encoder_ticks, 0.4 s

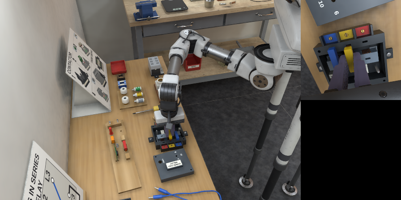R joints 29 99 -87 118 -81 89 -22, 607 219 61, 0 0 -100, 93 36 0, 11. Torso joints 590. Base. Camera 498 966 926, 17 -72 -67, -98 -18 -6
2377,3169,1061,3391,1129,3058,1800,11,590,0,0,2048

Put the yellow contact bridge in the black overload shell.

2376,3166,1055,3391,1123,3055,1800,0,590,0,0,2048
